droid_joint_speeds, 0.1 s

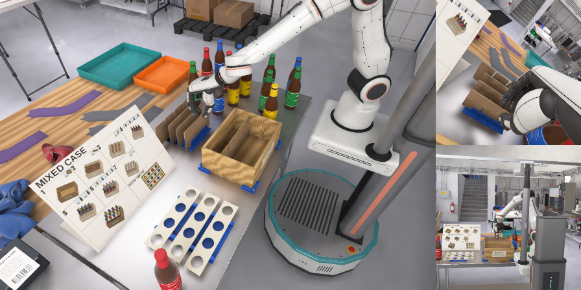R joints -35 19 109 -62 33 70, 618 302 160, 6 -1 -100, 100 -1 6, 13, tips 21 49 177, 34 83 178, 9 83 178, -14 57 94, -30 55 85. Torso joints 522. Base. Camera 137 1034 859, 34 -61 -71, -88 -48 0

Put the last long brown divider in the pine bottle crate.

[0.23, 0.48, -0.70, 0.42, -0.02, -0.62, 0.91, 0.000, 0.000, 0.000, 0.000, 0.000, 0.000, 0.000, 0.000, 0.000, 0.000, 0.000, 0.000, 0.000, 0.000, 0.000, 0.000, 0.000, 0.000, 0.00]
